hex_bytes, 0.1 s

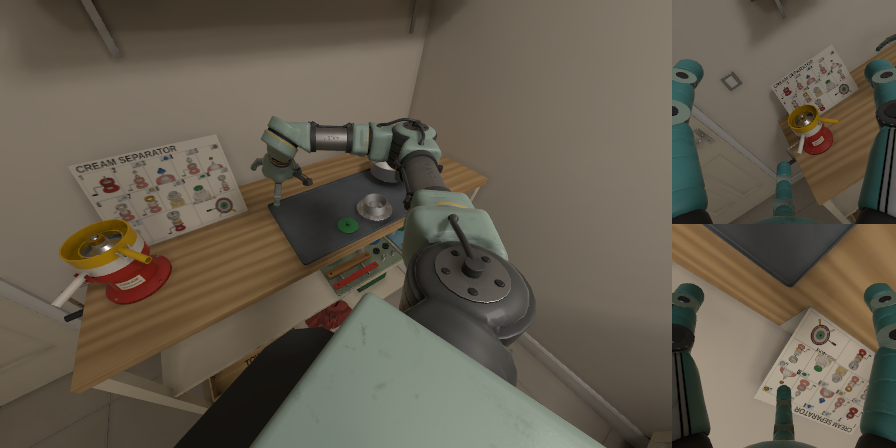R -188 411 600, -30 82 49, -80 6 -59, 142, tips 0 -82 147, 71 41 147, -70 41 146. L -442 98 29, -26 9 96, 96 -3 27, 142, tips 0 82 147, 71 -41 147, -71 -41 147. Base. Head -52 45. Camera 617, 0 71 70, 100 0 0

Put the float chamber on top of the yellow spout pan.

8057D080380980B7F90008008397F97CE7ED7FA8347E47FA7FD7FB802800800800000800800800800800800800800800800800800800800
